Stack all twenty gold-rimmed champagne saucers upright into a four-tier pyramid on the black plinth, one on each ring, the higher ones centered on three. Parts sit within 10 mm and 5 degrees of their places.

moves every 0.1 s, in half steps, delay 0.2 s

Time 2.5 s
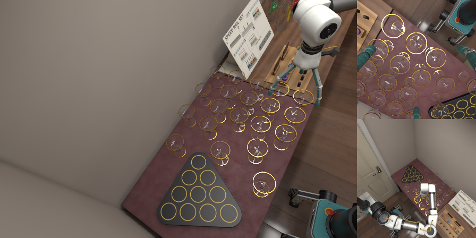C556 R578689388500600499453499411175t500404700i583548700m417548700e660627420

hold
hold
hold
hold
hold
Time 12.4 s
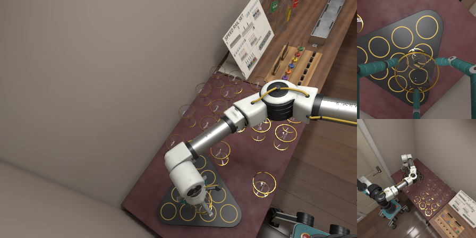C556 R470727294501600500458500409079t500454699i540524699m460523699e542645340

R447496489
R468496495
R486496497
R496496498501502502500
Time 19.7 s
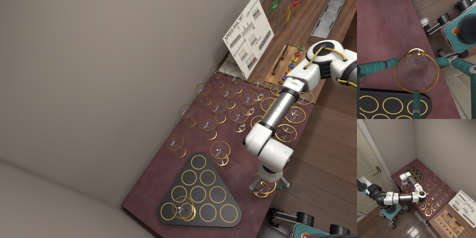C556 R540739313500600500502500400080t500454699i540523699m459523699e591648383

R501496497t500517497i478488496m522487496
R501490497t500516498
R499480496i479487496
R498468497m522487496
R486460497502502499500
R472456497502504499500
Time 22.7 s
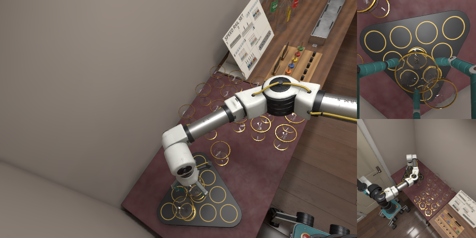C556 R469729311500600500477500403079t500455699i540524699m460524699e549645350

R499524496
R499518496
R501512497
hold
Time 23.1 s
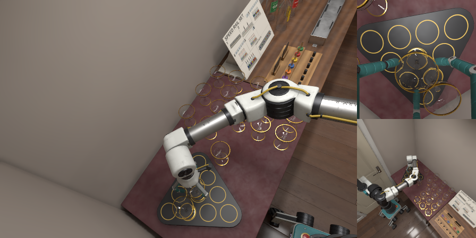C556 R469733311500600500477500403079t500455699i540524699m460524699e548647349

hold
R502498496
hold
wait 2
Rt500508500i489494499m511493499
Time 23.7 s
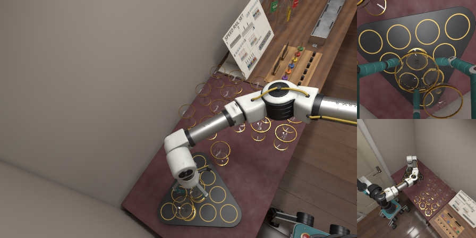C556 R469735311500600500477500403082t500454699i541524700m458524700e548648349

Rt500501500i500500501m500500501
Rt500499500i501500500m499501500
R502498499t500499500i501501500m499501500
Rt500498500i501501500m499501500
Rt500498500i502501500m498501500
Rt500494500i504502500m496502500
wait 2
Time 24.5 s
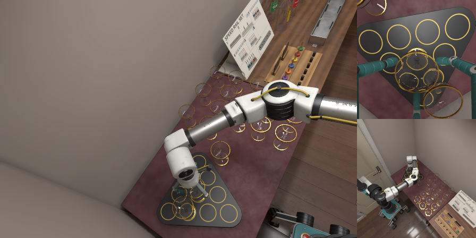C556 R469735311500600500477500403087t500451699i543525700m457526700e548648349

hold
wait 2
R501488497
R502476496
R503456498
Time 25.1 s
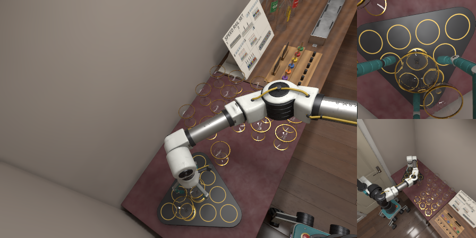C556 R469735311500600500477500403094t500447699i546527700m454527700e548648349

R508440502
R523430509
R541430519
R563440530500498500500
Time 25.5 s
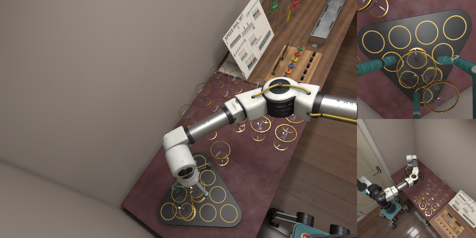C556 R469727311500600500477500403094t500447699i546527700m454527700e549644352

R581456540
R601476551499496498500
R611492556499496498500e589492585
R619502561501496497500
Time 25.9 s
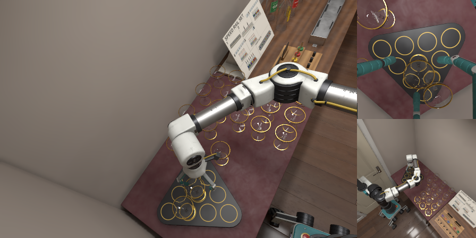C556 R478719316499600500478500402094t500447699i546527700m454527700e556640361

R621508560501496497500
R621512560499494498500
R621516560
R621518560501494497500
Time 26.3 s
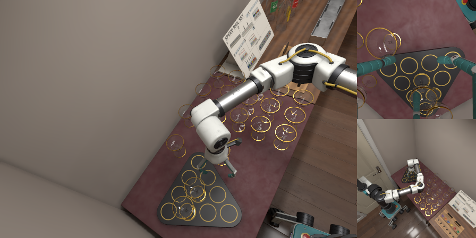C556 R501719328499600500481500402094t500447699i546527700m454527700e578639379

R621518560
R619518561502496499500
R621518560500496500500
R621520560499496498500
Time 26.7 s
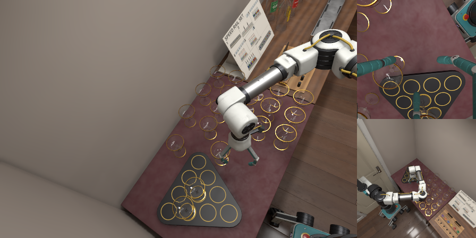C556 R522722339500600500484500401094t500447699i546527700m454527700e599639388

R621518560499494498500
R619520561
R618518559502496499500
R617518557502496499500
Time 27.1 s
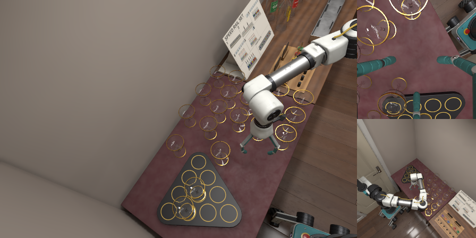C556 R543726350500600500487500401094t500447699i546527700m454527700e623638392

R610516554502496499500
R598514548499496498500
R581512540500496500500
R558508526
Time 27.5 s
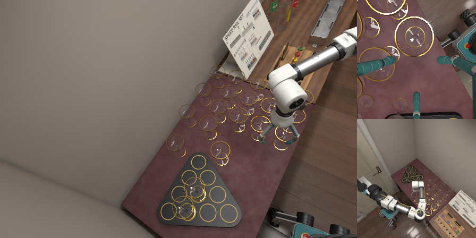C556 R561729360500600500489500401094t500447699i546527700m454527700e641635391

R538504518
R520500508
hold
hold
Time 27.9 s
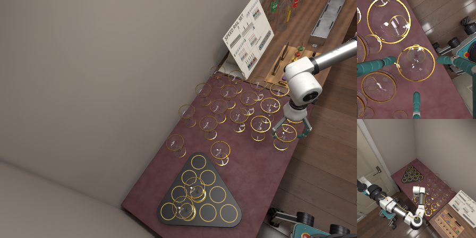C556 R573731366499600500490500400094t500447699i546527700m454527700e655631388

hold
R501512497t500498501i502501500m498501500
R501526497
R501536497t500498500i502501500
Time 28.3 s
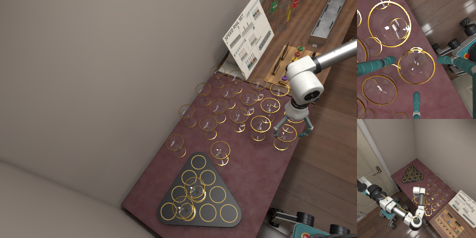C556 R574732366500600500490500400095t500446699i546527700m453527700e655631388

R499536498
R501528497
R501518497
R501508497
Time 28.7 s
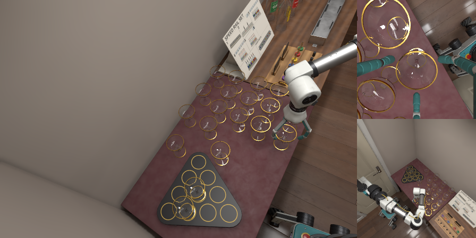C556 R573738366500600500490500400098t500444699i548528700m452528700e653633389

hold
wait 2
Rt500503500i498499500m502499500
Rt500509500i493496500m507496500
Rt500512500i490494500m510494500
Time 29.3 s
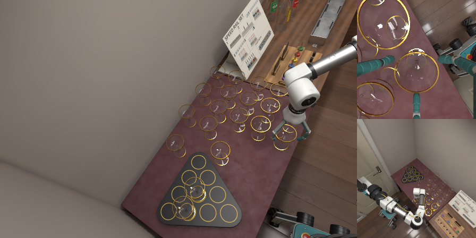C556 R573739366500600500490500400097t500445699i548528700m453528700e653633389

Rt500501500i499499500m502499500
Rt500505499i493496499m507495499
Rt500513499i484491498m516490498
R501496497t500518497i478487496m522487496
R501492497
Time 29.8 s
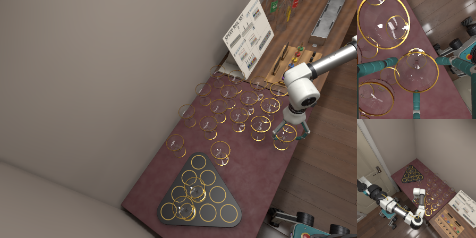C556 R573739366500600500490500400083t500452699i542525700m458524700e653633389

R501484497t500516498
R498472494m522488496
R495462489
R483456478
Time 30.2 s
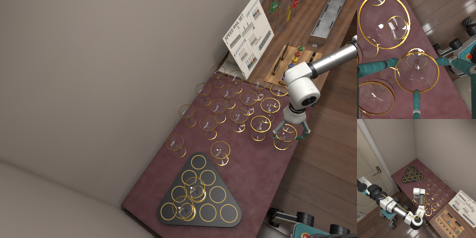C556 R573738366500600500490500400082t500454699i541525699m459524699e653633389

R470456465
R451464444e444508513
R436472428499498498500e417516516
R422482410e388520516
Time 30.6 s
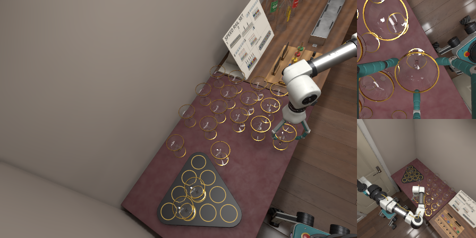C556 R570731363499600500490500400082t500453699i542525699m459524699e652633389

R412488400
R407492396
R406492394
R406494394
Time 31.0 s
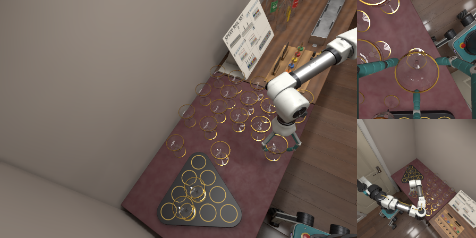C556 R554729345500600500491500400082t500453699i542525699m459524699e626638392

R406494394e356522470
R407494391501498502500
R405492392
R406492394
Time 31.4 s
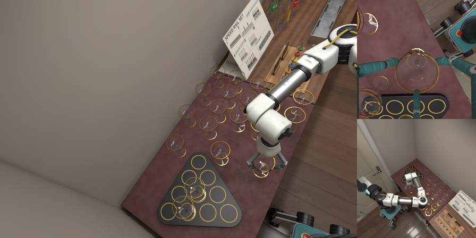C556 R539728330501600500491500400082t500453699i542525699m459524699e606642389

R405494395
R405494400
R400494406498498501500e392508427
R393494417
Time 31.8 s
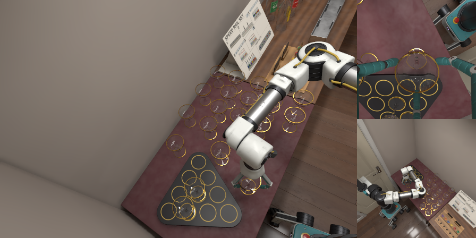C556 R520728309501600500492500400082t500453699i542525699m459524699e576646376

R387494426
R380496438
R379496448
R392496459
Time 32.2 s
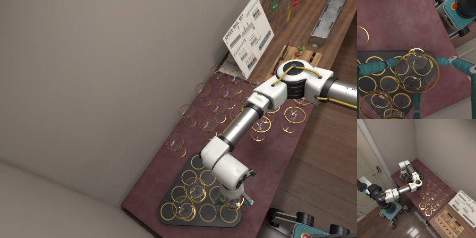C556 R500727296501600500493500400082t500453699i542525699m459524699e558647362

R407496468
R432496477
R454496485
R476496489
